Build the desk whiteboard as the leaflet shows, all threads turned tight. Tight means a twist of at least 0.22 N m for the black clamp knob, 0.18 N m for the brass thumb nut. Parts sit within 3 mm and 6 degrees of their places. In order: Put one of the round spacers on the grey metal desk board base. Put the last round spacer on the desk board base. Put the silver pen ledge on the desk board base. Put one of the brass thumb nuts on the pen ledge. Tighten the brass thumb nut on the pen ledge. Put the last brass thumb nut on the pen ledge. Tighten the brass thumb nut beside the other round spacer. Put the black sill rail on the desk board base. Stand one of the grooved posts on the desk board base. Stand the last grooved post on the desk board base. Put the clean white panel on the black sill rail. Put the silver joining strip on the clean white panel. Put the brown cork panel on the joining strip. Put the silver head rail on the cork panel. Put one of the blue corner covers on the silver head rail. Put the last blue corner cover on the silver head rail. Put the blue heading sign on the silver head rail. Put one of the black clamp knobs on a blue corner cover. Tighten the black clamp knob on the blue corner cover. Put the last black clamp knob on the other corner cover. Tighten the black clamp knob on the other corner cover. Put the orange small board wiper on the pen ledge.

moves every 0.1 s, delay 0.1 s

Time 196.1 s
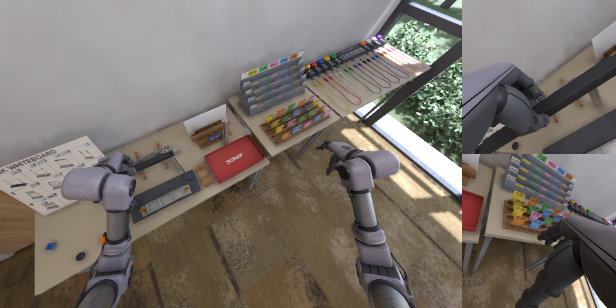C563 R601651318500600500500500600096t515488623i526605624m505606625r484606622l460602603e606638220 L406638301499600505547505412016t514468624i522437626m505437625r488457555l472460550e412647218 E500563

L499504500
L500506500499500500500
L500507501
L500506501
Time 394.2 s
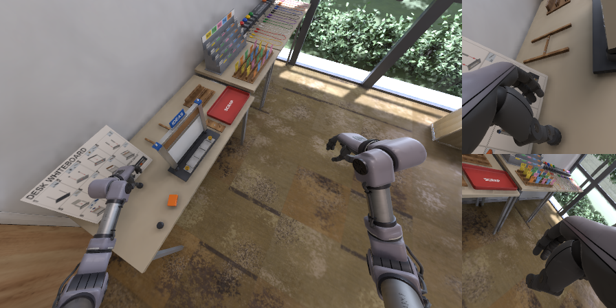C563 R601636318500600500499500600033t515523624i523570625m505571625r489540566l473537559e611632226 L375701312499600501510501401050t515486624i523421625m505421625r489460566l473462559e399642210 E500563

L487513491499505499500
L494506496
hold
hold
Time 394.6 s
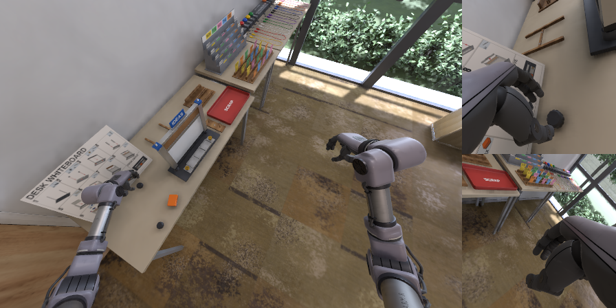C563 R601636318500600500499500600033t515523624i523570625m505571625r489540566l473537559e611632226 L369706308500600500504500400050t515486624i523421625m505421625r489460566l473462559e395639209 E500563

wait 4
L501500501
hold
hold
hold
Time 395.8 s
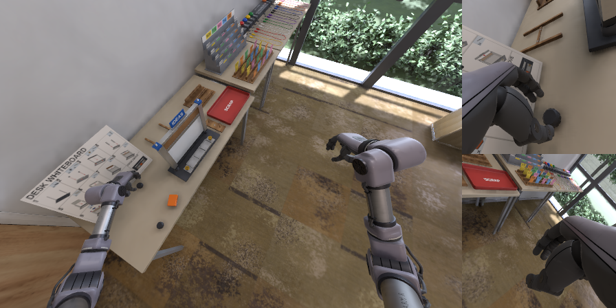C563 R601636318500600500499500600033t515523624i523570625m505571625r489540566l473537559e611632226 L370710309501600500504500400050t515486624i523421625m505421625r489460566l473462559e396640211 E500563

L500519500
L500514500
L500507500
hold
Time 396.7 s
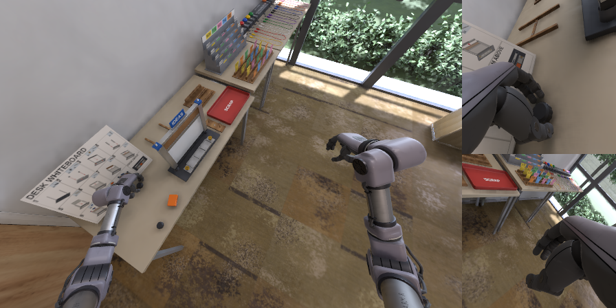C563 R601636318500600500499500600033t515523624i523570625m505571625r489540566l473537559e611632226 L370718309500600500504500400042t515481624i523424625m505425625r489460566l473462559e400642215 E500563

Lt500497500i500504500m500505500
Lt500497500m500505500
Lt500497500i500504500m500505500
Lt500497500m500505500
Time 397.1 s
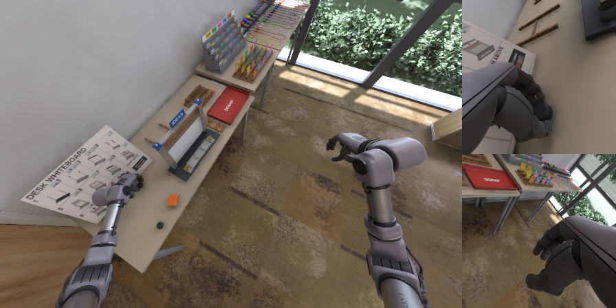C563 R601636318500600500499500600033t515523624i523570625m505571625r489540566l473537559e611632226 L370718309500600500504500400033t515478624i523428625m505430625r489460566l473462559e400642215 E500563

Lt500497500i500503500m500505500
Lt500501500i500503500m500499500
Li500503500
Li500503500
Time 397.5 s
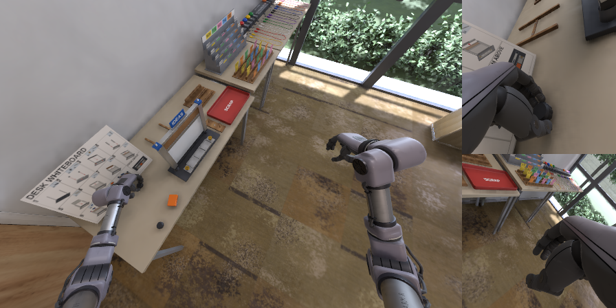C563 R601636318500600500499500600033t515523624i523570625m505571625r489540566l473537559e611632226 L370718309500600500504500400031t515478624i522432625m505432626r489460566l473462559e400642215 E500563

Li500503500
Li500504500
Lt501495499i500501500m500502499
Lt501487498i500503499m500506498r500500497l500500498
Lt501486497i500504498m500506498
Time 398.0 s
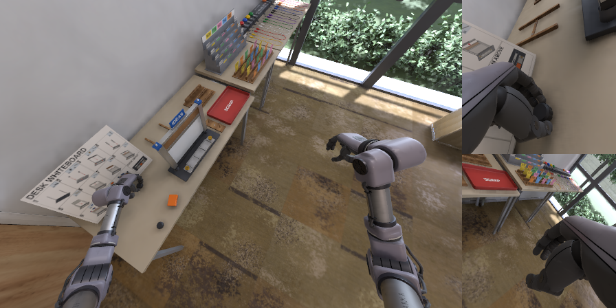C563 R601636318500600500499500600033t515523624i523570625m505571625r489540566l473537559e611632226 L370718309500600500504500400030t515479624i522435625m505432625r489460566l473462559e400642215 E500563

Lt501487497i500506498m500506498r500500497l500500497
L500498500t501485497i499508498m500507498r500500497
L500495500t502483496i499510498m500509497l500500498
L499490500r500500497l500500498
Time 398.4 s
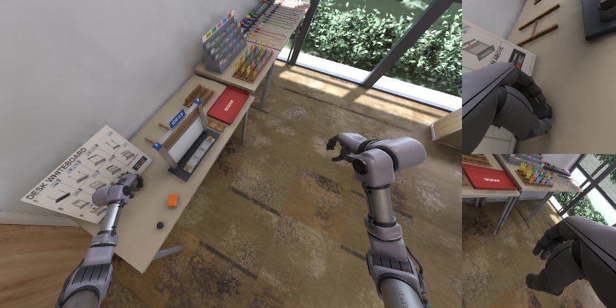C563 R601636318500600500499500600033t515523624i523570625m505571625r489540566l473537559e611632226 L370718309500600500504500400027t515475624i522434625m505433625r489460562l473462556e400642215 E500563

L499484500t502481495i499511497m500510497r500500497l500500498
L500482500l500499498
L500486499m500509497r500499497l500499498
L500491500
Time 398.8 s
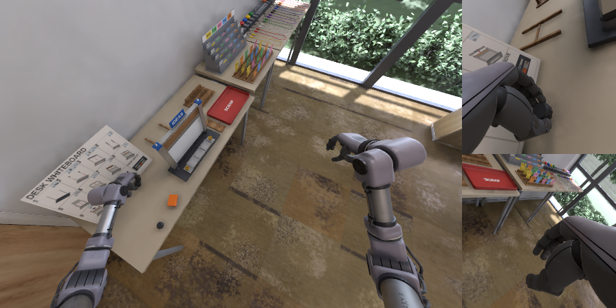C563 R601636318500600500499500600033t515523624i523570625m505571625r489540566l473537559e611632226 L370712309500600500504500400026t515475624i522435625m505434625r489460559l473462554e398641212 E500563

Ll500499498
Lr500499499
hold
hold
L501492501500497500500
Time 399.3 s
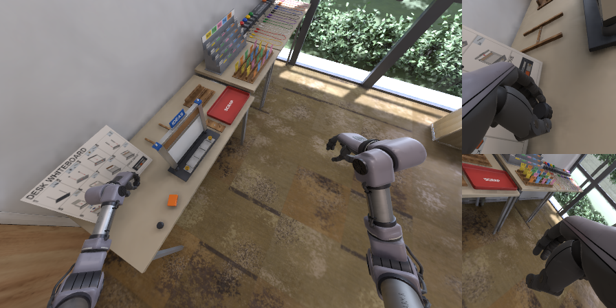C563 R601636318500600500499500600033t515523624i523570625m505571625r489540566l473537559e611632226 L370709309500600500504500400026t515475624i522435625m505434625r488458556l472461551e396640211 E500563

L503482502500494500500
L506469503500489500500
L507458504500485500500t502480495m500510497r500499500l500499499
L508453505500483500500t502477493i499512496m500511496
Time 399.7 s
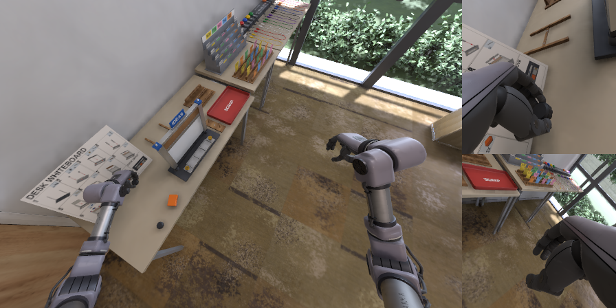C563 R601636318500600500499500600033t515523624i523570625m505571625r489540566l473537559e611632226 L371702309500600500513500401026t515475624i522435625m505434625r488458556l472461551e395640208 E500563

L509451506500481500500t502474492i499514496m500512495
L511452507500481500500t502473491i499514495m500513494
L512454508500482500500t503473491
L516456509500482500500m500513495
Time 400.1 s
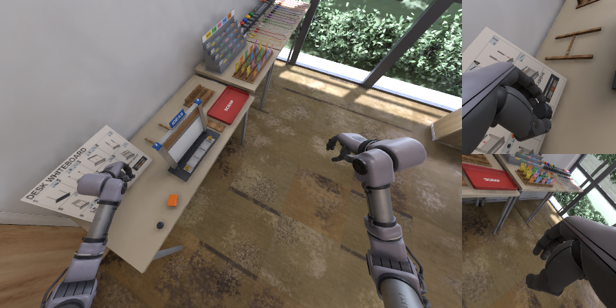C563 R601636318500600500499500600033t515523624i523570625m505571625r489540566l473537559e611632226 L375681312500600501540501408025t514475624i522435625m505434625r488457556l472460550e394639208 E500563

L519460510499482500500
L523463512499482500500
L527465514499482500500
L530468516499482499500
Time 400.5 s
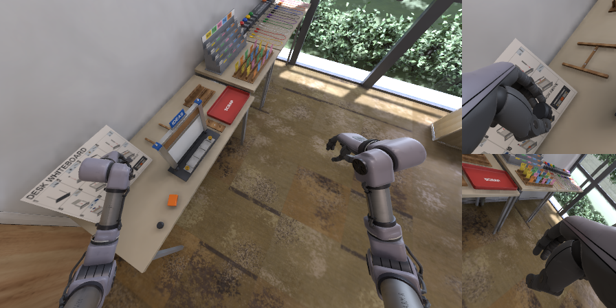C563 R600636318500600500499500600033t515523624i523570625m505571625r489540566l473537559e611632226 L383662316499600501564501423025t514475624i522435625m505434625r488457556l472460550e404643220 E500563

L534470517499482499500
L537473519499482500500
L540476520499482500500
L543476521499482500500
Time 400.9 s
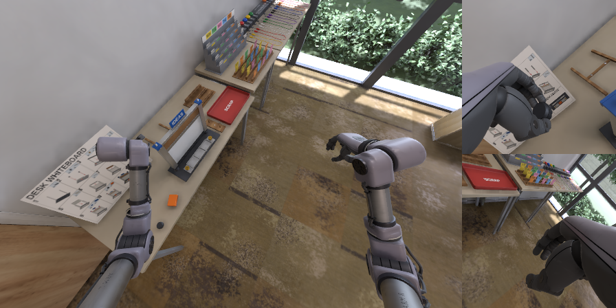C563 R601636318500600500500500600033t515523624i523570625m505571625r489540566l473537559e611632226 L397649323500600501583500444025t514475624i522435625m505434625r488457556l472460550e428645241 E500563

L542476521499483501500
L536480518499486501500
L528486513500488500500
L517496508500492500500
